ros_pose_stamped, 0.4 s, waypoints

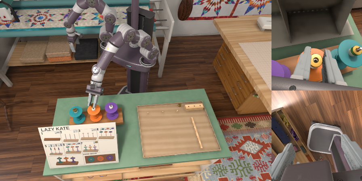R 205 -419 1030, 0 0 -100, -93 -38 0, 94. L 607 77 1066, 68 16 -71, 23 -97 1, 25. Base. Camera 993 588 2021, -53 -28 -80, -50 87 2
right_pose: {position: {x: 0.2048, y: -0.4187, z: 1.0303}, orientation: {x: 0.830, y: -0.558, z: 0.000, w: 0.002}}
right_gripper: {position: 0.0940}
left_pose: {position: {x: 0.6066, y: 0.0766, z: 1.0664}, orientation: {x: -0.918, y: -0.111, z: -0.378, w: 0.040}}
left_gripper: {position: 0.0247}
base: {forward: 0.0000, left: 0.0000, turn_left: 0.000}

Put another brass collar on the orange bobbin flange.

right_pose: {position: {x: 0.2048, y: -0.4186, z: 1.0303}, orientation: {x: 0.830, y: -0.558, z: 0.000, w: 0.002}}
left_pose: {position: {x: 0.6063, y: 0.0764, z: 1.0576}, orientation: {x: -0.918, y: -0.111, z: -0.378, w: 0.041}}
left_gripper: {position: 0.0003}
base: {forward: 0.0001, left: 0.0002, turn_left: -0.001}
